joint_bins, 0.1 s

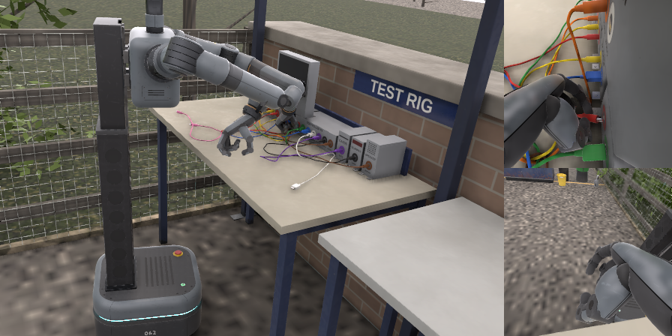R joints 84 110 -104 120 -86 102 45, 278 -436 990, 4 -47 -88, -97 19 -15, 18, tips 17 23 108, 26 71 109, 6 44 75, -13 40 67. L joints 74 27 -81 51 -120 88 1, 665 141 855, 55 3 -83, 55 -77 33, 0, tips 12 -38 108, 25 -54 110, 6 -45 64, -14 -43 57. Torso joints 677. Base. Camera -25 -1766 1568, 24 88 -41, 97 -23 7

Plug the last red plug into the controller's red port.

128 128 128 128 128 128 128 49 128 128 128 128 128 128 128 128 128 128 128 128 128 128 128 128 128 128 128 0 128 128 128 128 128 128 128 128 128 128 128 128 128 128 128 128
